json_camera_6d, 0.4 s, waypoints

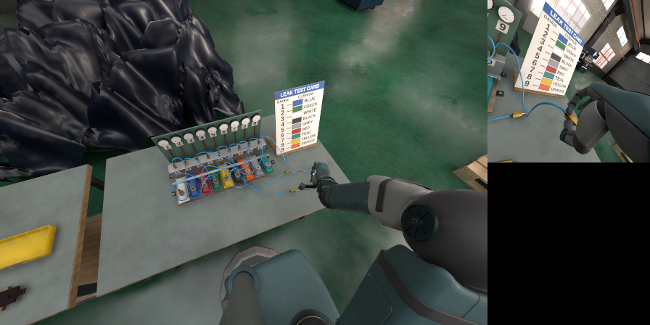R 319 56 754, 0 24 97, 40 -89 22, 2, tips 14 34 106, 22 58 106, 7 45 62. Base. Head 70 60. Camera 1643, 0 -50 -87
{"arm": {"position": [0.319, 0.056, 0.754], "rotation": [-0.917, -0.386, 0.101, 0.399, -0.890, 0.220], "gripper": 0.002, "thumb": [0.014, 0.034, 0.106], "index": [0.022, 0.058, 0.106], "middle": [0.007, 0.045, 0.062]}, "base": [0.000, 0.000, 0.000], "head": [1.226, 1.046]}

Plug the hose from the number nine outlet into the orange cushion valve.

{"arm": {"position": [0.231, 0.042, 0.757], "rotation": [-0.831, -0.535, -0.150, 0.515, -0.843, 0.155], "gripper": 0.000, "thumb": [0.017, 0.049, 0.099], "index": [0.022, 0.042, 0.095], "middle": [0.007, 0.044, 0.062]}, "base": [0.000, 0.000, 0.000], "head": [1.226, 1.046]}
